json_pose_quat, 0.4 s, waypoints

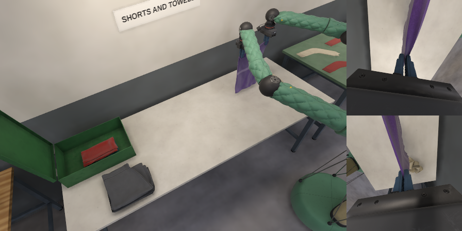R 992 122 436, 0 1 -100, 100 2 0, 3. L 987 344 412, -1 0 -100, -100 -1 1, 6. Base. Camera -43 1312 1317, 63 -21 -75, -44 -89 -11
{"right": {"position": [0.992, 0.122, 0.436], "rotation": [0.003, -0.700, -0.714, -0.001], "gripper": 0.003}, "left": {"position": [0.987, 0.344, 0.412], "rotation": [0.003, 0.711, -0.703, -0.002], "gripper": 0.006}, "base": [0.000, 0.000, 0.000]}

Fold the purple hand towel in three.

{"right": {"position": [0.975, 0.120, 0.407], "rotation": [0.000, -0.701, -0.713, -0.001], "gripper": 0.000}, "left": {"position": [0.972, 0.344, 0.383], "rotation": [-0.001, 0.712, -0.702, -0.003], "gripper": 0.007}}
